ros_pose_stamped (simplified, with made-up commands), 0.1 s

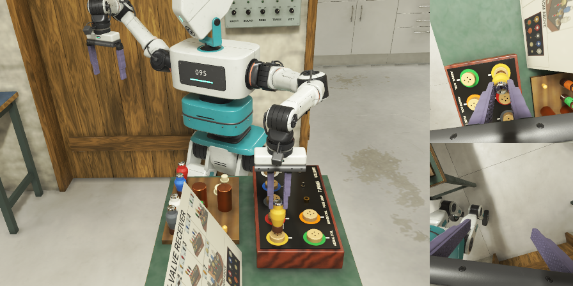R 254 -359 1146, 0 0 -100, 0 -100 0, 128. L 554 480 999, 0 0 -100, 43 -90 0, 27. Base. Camera 1426 815 1724, -74 -45 -50, -49 87 -5
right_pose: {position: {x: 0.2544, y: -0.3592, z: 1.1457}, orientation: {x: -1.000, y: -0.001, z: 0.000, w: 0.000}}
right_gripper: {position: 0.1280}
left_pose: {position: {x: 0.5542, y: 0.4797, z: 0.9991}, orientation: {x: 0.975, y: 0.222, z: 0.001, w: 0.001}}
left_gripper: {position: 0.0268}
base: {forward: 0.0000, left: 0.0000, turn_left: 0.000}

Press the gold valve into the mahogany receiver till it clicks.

left_pose: {position: {x: 0.5542, y: 0.4788, z: 0.9946}, orientation: {x: 0.975, y: 0.222, z: 0.001, w: 0.001}}
left_gripper: {position: 0.0000}
